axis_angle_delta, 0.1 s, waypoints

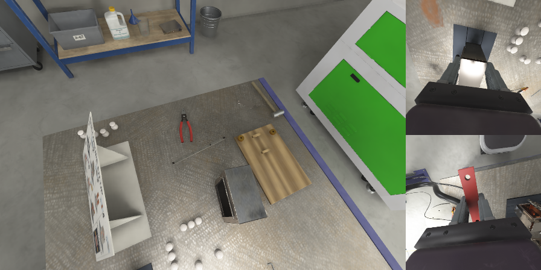R 340 -291 218, -1 0 -100, -9 100 0, 25. L 530 51 152, 2 -1 -100, 99 10 2, 58. Base. Camera 751 222 755, 21 40 -89, 95 -29 9

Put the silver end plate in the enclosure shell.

right position: 0.0 0.0 0.0; rotation: 0.01 1.00 0.02 0.2; gripper: 0.1
left position: 0.2 -0.1 -0.1; rotation: 0.59 0.81 -0.06 0.6; gripper: 4.8
base: 0.0 -0.1 0.1
